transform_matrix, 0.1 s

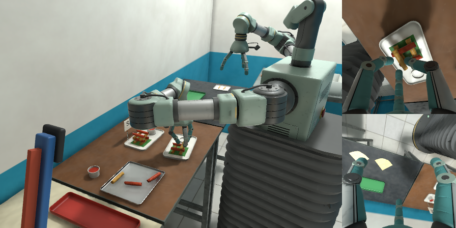R 398 -338 271, 0 0 -100, 0 100 0, 142, tips 0 -82 147, 71 41 147, -71 41 147. L 383 163 56, -9 -4 -100, 92 37 -10, 28, tips 0 22 146, 19 -11 147, -19 -11 146. Base. Camera -164 933 628, 57 -71 -42, -78 -63 1
right matrix: -1.000 0.000 -0.002 0.398 0.000 1.000 0.002 -0.338 0.002 0.002 -1.000 0.271; gripper: 0.142; thumb: 0.000 -0.082 0.147; index: 0.071 0.041 0.147; middle: -0.071 0.041 0.147
left matrix: -0.371 0.924 -0.088 0.383 0.928 0.370 -0.036 0.163 -0.001 -0.095 -0.995 0.056; gripper: 0.028; thumb: 0.000 0.022 0.146; index: 0.019 -0.011 0.147; middle: -0.019 -0.011 0.146
base: 0.000 0.000 0.000

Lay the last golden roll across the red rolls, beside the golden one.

right matrix: -1.000 0.000 -0.002 0.398 0.000 1.000 0.001 -0.338 0.002 0.001 -1.000 0.272
left matrix: -0.359 0.929 -0.087 0.387 0.933 0.358 -0.031 0.181 0.003 -0.093 -0.996 0.072; thumb: 0.000 0.021 0.147; index: 0.019 -0.011 0.146
